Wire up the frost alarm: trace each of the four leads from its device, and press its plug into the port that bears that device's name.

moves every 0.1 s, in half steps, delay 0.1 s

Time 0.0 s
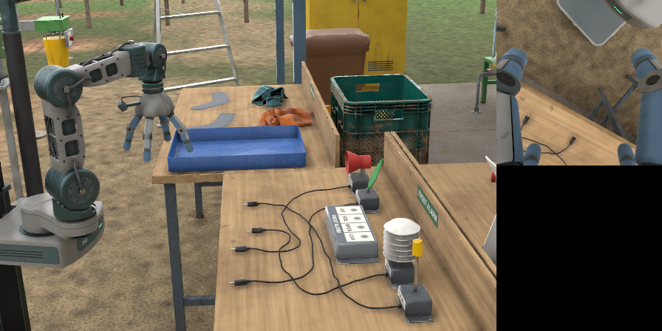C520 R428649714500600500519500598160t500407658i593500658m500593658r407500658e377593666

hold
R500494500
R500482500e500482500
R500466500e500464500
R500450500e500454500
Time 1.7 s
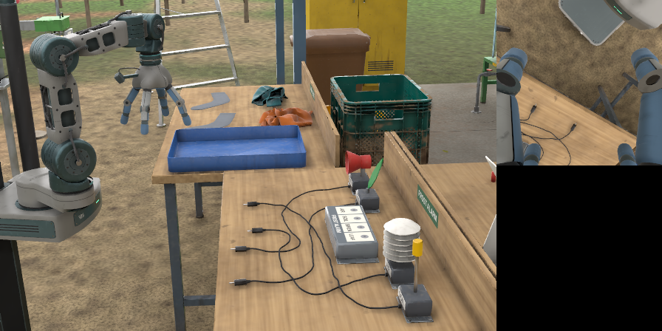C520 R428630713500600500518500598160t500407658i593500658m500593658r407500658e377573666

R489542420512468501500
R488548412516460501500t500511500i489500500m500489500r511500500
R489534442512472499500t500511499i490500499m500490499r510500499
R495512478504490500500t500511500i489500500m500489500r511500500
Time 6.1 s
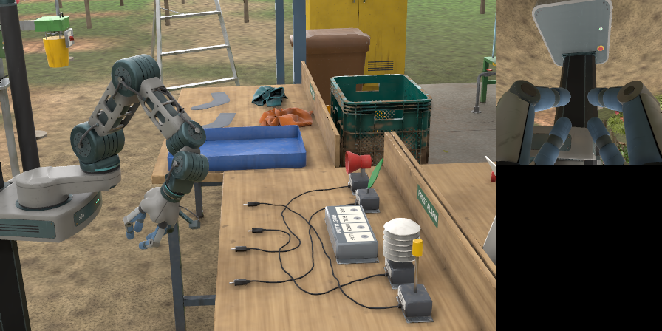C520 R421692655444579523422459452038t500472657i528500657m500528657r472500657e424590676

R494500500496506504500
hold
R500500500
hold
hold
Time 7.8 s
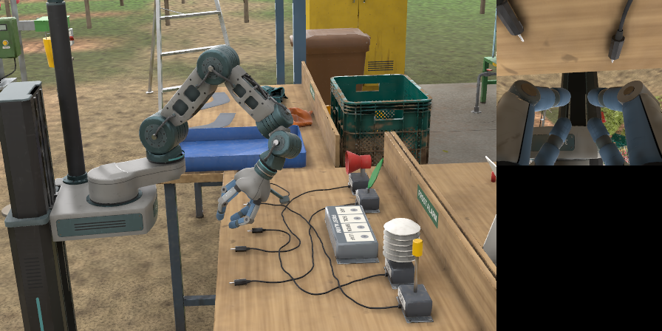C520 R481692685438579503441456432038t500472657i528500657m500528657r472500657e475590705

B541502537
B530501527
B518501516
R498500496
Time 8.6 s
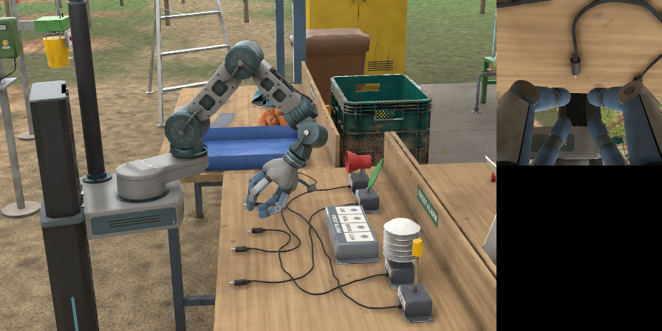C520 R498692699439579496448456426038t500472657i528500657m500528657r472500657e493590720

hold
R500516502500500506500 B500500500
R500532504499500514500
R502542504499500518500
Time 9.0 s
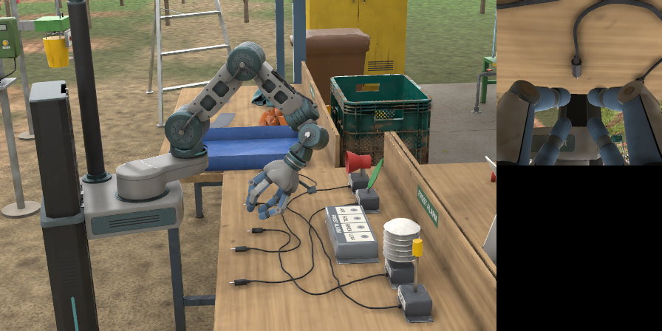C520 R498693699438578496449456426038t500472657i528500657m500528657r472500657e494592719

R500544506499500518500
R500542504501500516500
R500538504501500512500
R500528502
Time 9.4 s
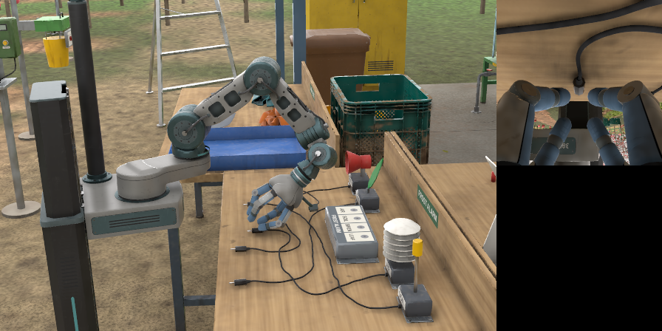C520 R498702700428569496456449426038t500472657i528500657m500528657r472500657e505602718

R500516500t500505500i494500500m500495500r506500500
R500510500500500500500t500502500i498500499m500499499r502500499
R500508500t500503499i493500498m500494498r507500498
R500506500t500504500i495500500m500496500r505500500
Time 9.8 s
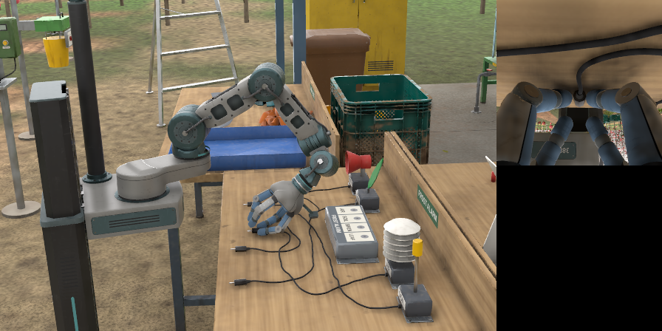C520 R498707700426567496457448427033t500475657i525500657m500526657r475500657e508606718

R500506500i497500501m500494501r503500501
R500506498t500496501i503500501m500498501r502500501
R498508498t500495501m500497501r504500501
Rt500500501i499500499m500499499r502500499
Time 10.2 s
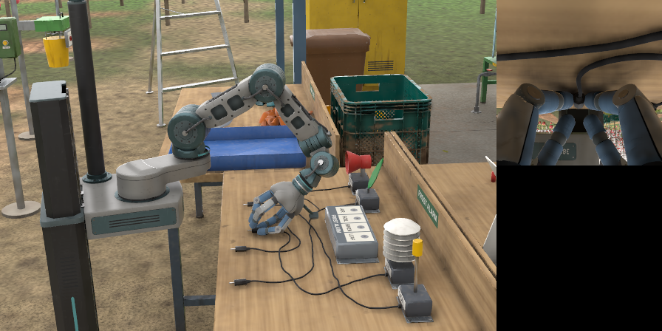C520 R498707700426567496457448427025t500478656i521500657m500521657r479500657e508607718

R500506500t500503500i494500498m500494497r506500497
Rt500506499i490500497m500490495r509500495
Rt500506498i489500496m500490495r509500495
R498502498t500508497i486500494m500490495r510500495
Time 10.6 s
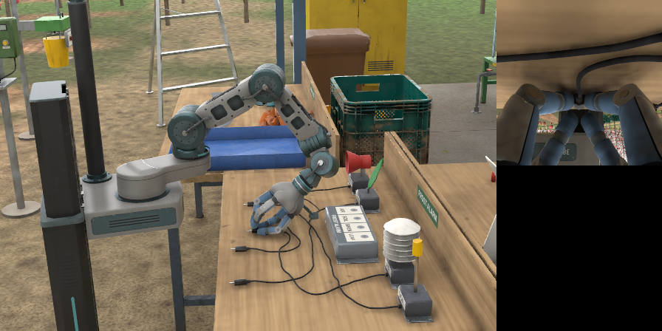C520 R498707700426567496457448427016t500479656i520500656m500515654r486500654e508607718

R500484498t500515493i475500487m500483490r517500490
R504462500500500496500t500521488i467500479m500477484r523500484
R518432503501500482500t500515491i474500485m500485490r515500490
R532414507501500466500t500509495i484500491m500494496r506500496
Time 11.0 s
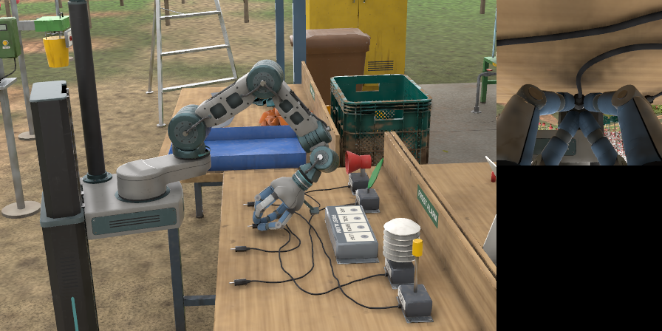C520 R499702700428569496455449426010t500480656i519500656m500509652r491500652e507604718

R540420506500502456500t500507497i486500493m500497498r503500498
R546438506502502452500
R552454506502500450500t500509496i484500492m500494497r506500496
R554462508502500450500t500512494i481500490m500490494r510500494
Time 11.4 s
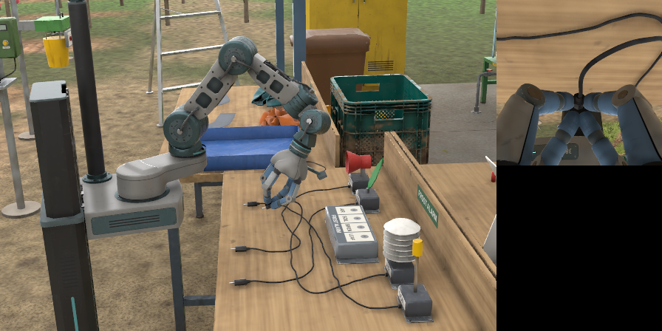C520 R509688701454589497441467426013t500479656i519500656m500511652r490500652e488588722

R556470508502502450500t500510495i484500492m500493496r507500496
R558476507504502450500t500512494i481500489m500490494r510500494
R560482507504500448500t500514493i477500487m500487492r513500492
R562488507502500448500t500516492i474500485m500484490r516500490
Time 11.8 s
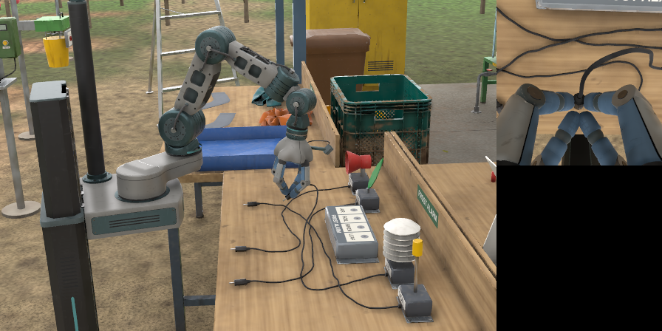C520 R522682703489599499433492427011t500480656i519500656m500510652r491500652e473580725

R564492509502502448500t500519490i471500482m500481487r519500487
R566498509502502448500t500521488i468500479m500479485r521500484
R568504507504502448500r521500485
R570508507504500448500t500520489
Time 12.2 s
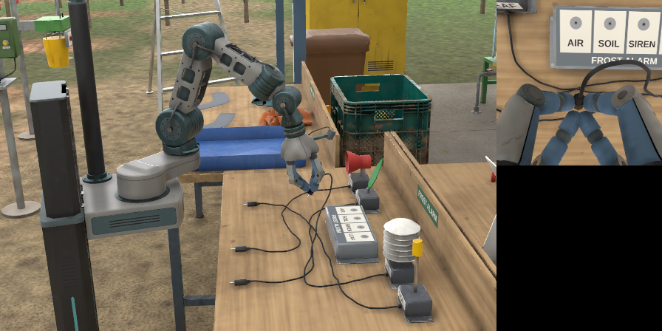C520 R537680705526597500434518427010t500480655i519500656m500509652r492500651e464578726

R574516507502500448500
R576522507502500448500
R574528507500502458500
R568532503501502470500
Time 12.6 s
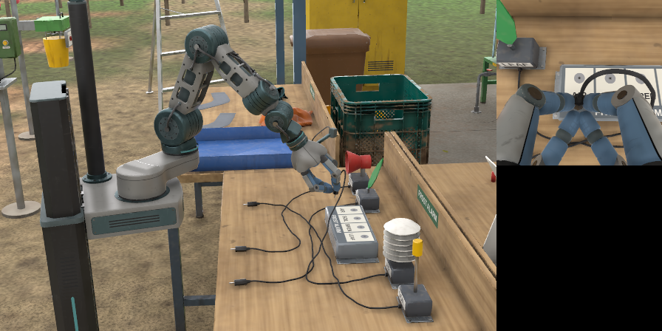C520 R552683707556583502443539428010t500480655i518500656m500509652r492500651e467579724

R552532504499500484500
R536526500
R518516499
Rt500518491i472500482m500482488r518500488
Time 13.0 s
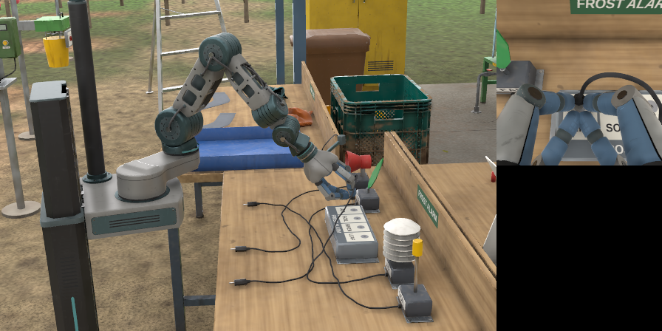C520 R564688707567575501449547428010t500480655i518500656m500509652r492500651e476585721

Rt500512494i479500488m500490493r510500493
Rt500507497i487500493m500497498r503500498
R500502500500500498500
R500508498496500496500
R500514498494500496500
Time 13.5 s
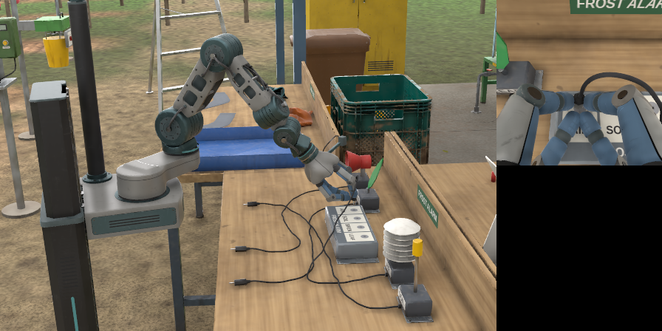C520 R564689707567574501449547428012t500479656i519500656m500511652r490500652e477585720

R498518498
R500518500498500498500
R500514500
R500512500
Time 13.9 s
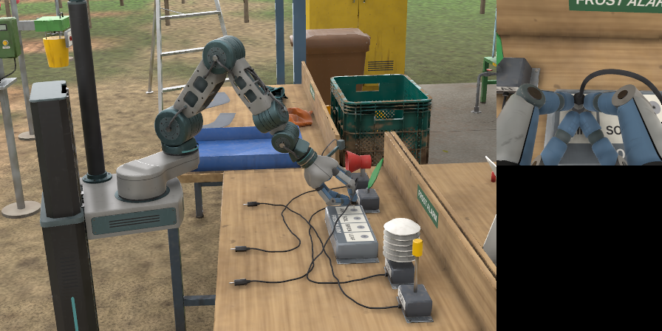C520 R564692707569573499450546427012t500479656i519500656m500511652r490500652e479587720

R500510500
R500508500
R500508500
R500510500t500511495i482499491m500492495r508500495
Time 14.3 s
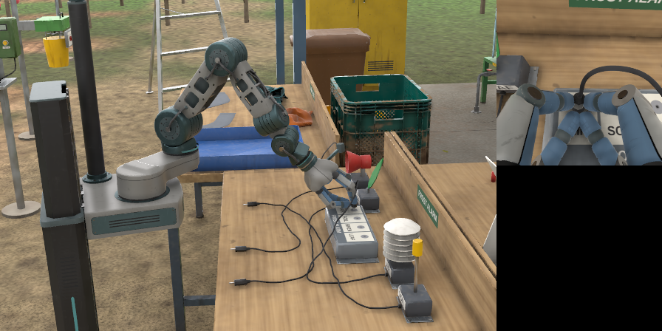C520 R564694707569572499450546427012t500479656i519500656m500511652r490500652e480588719

R500512500t500513493i479499488m500488493r512500493
R500512500t500515492i475499486m500485491r515500491
R500510500t500517491i472499484m500483489r517500489
R498512500t500519489i469499480m500480486r520500486
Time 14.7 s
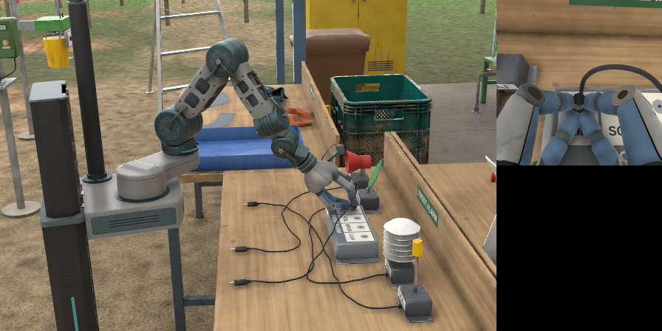C520 R565695707569572499450546427011t500480655i519500656m500510652r491500652e481589719

R498514500t500520489i468499479m500479485r521500485
R498514500i469499479
R498516500i469499479
R500518500
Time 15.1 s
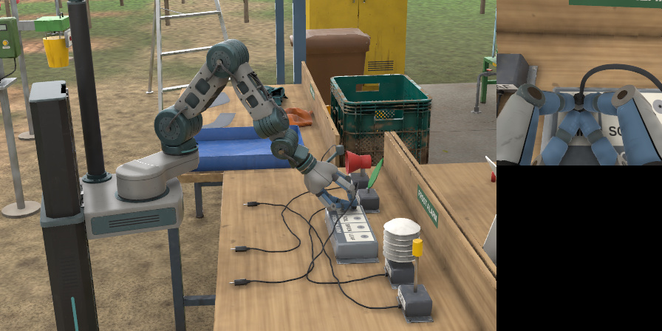C520 R564696707570572499451547427010t500481655i518500656m500509651r492500651e481589719

R500520500
R498520500
R498522500
R498518500
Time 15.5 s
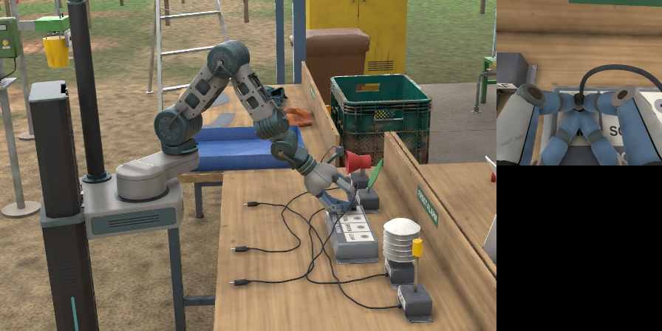C520 R564697707570572499451547427010t500481655i518500655m500509651r492500651e482590718

hold
R498516500
R498510500
R498504500
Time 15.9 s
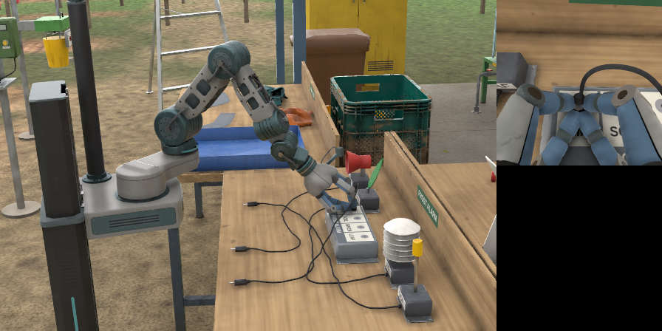C520 R565697707570571499451547427010t500481655i518500655m500509651r492500651e482590718

R498500500
R498496500
R498496500
hold
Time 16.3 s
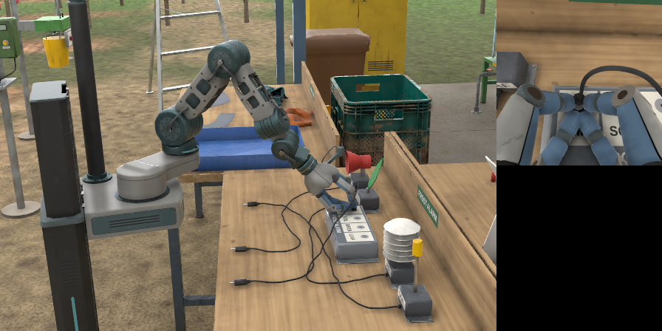C520 R565697707569573499450546427010t500481655i518500655m500509651r492500651e482589719

hold
R500500500
hold
hold
hold
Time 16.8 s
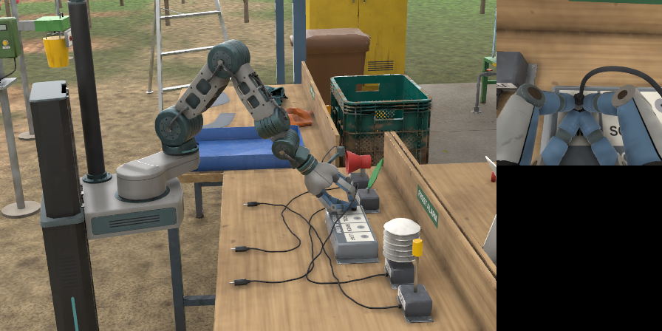C520 R565697707569573499450546427010t500481655i518500655m500509651r492500651e482589719

R498498500t500518490i470500481m500481487r519500487
R498496500t500510495i482500490m500493495r507500495
Rt500497500i500500499m500510503r489500503
Rt500491503i510500502m500520506r479500506
Rt500491503i511500502
Rt500492503i511500502m500516505r484500505
Rt500497501i505500501m500512504r487500504
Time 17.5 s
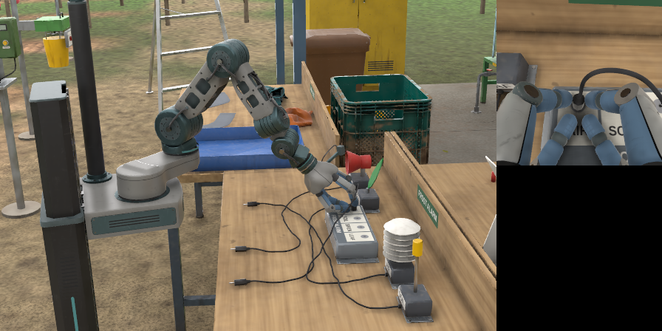C520 R565695707569572499450546427028t500473657i525500657m500521655r480500654e481589719

Rt500500499i501500500m500512504r487500504
R498508500i499500500m500512504r486500504
R496506500m500513504r485500504
R494504500i499500500m500513504r485500505
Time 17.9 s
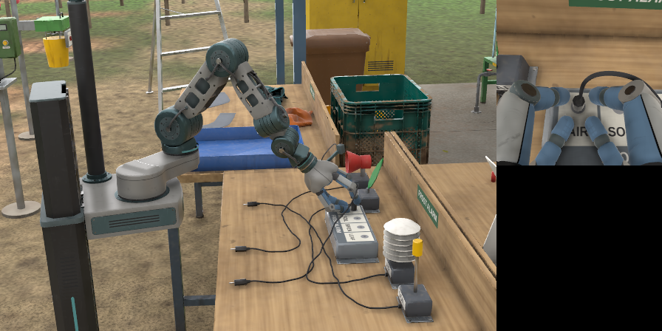C520 R565695707569572499450546427035t500471657i530500658m500525656r476500655e481589719

R490500500m500512504r485500505
R480496503m500511503
R466492503m500509503r488500504
R448484512500500508500
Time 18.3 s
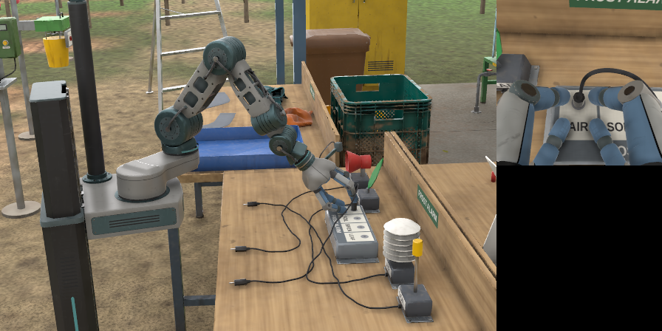C520 R562693707569572499450546427043t500471657i529500658m500533659r469500658e479587720

R423470527499498524500m500500501r494500501
R406460542498498540500m500493498r503500499
R402462552498498548500m500492497r508500497
R408468556498498552500m500493498r509500498
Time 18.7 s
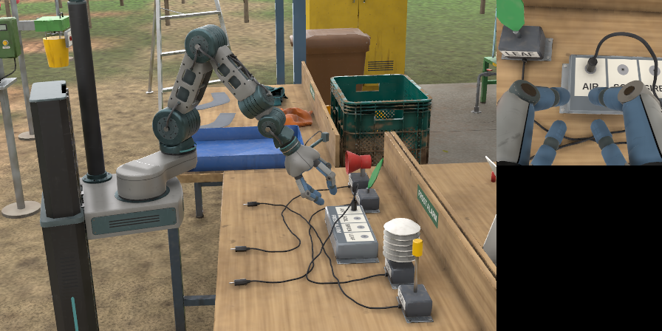C520 R545687714554584499443536426044t500471657i529500658m500534659r463500660e466579727

R414474556496498554500m500496499r507500498
R416478558496498554500
R421484560498498554500
R422488557498498554500
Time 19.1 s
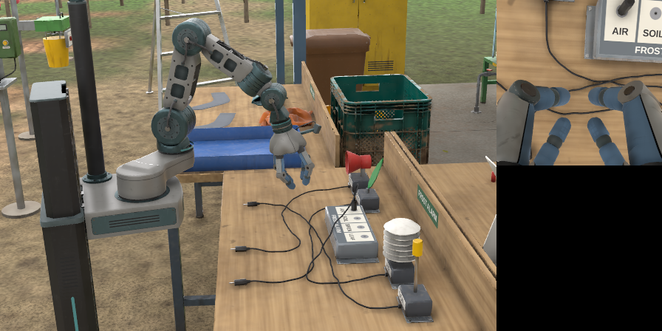C520 R526682725520598498436511424039t500471657i529500658m500529658r471500658e456576735

R426494557496498554500
R428500557496498554500
R432510557496498554500
R436518553498498554500
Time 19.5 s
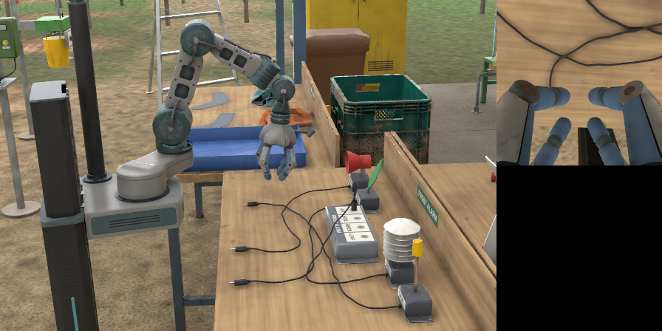C520 R512681736487599496436489424038t500471657i529500658m500528658r471500658e460577739

R440530551498498554500
R448542546498498552500
R460552536498500544500
R473556523499500532500
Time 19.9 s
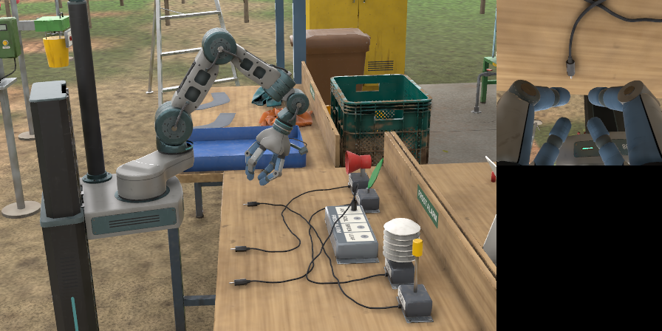C520 R497688748448585493448462423038t500471657i529500658m500528658r471500658e474584744

R484548511501500518500
R494534504
R498518502
hold
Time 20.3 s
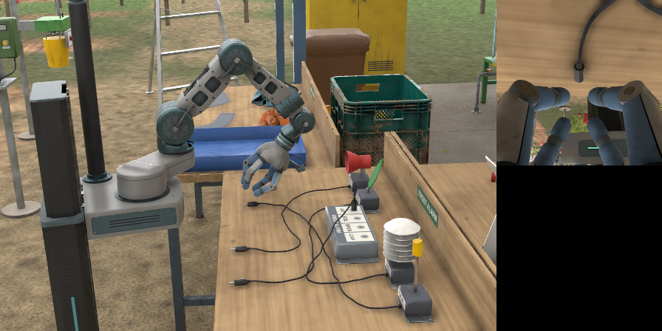C520 R494696750438578493453456423038t500471657i529500658m500528658r471500658e485593746

R500500500
hold
hold
R502518500498500510500
R506536500497502520500
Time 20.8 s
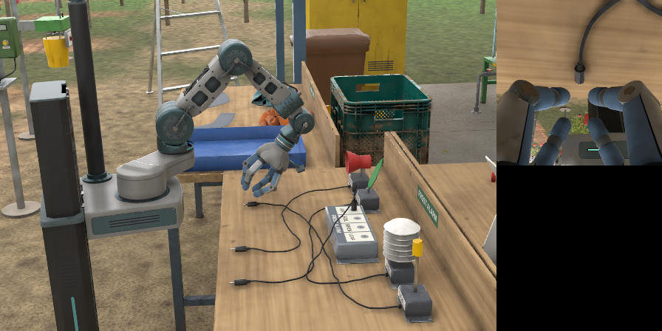C520 R494697750438578493453456423038t500471657i529500658m500528658r471500658e485593746

R508542500497502524500
R504536498499502520500
R500526500501502512500
R500518500t500505501i494500500m500494500r506500500
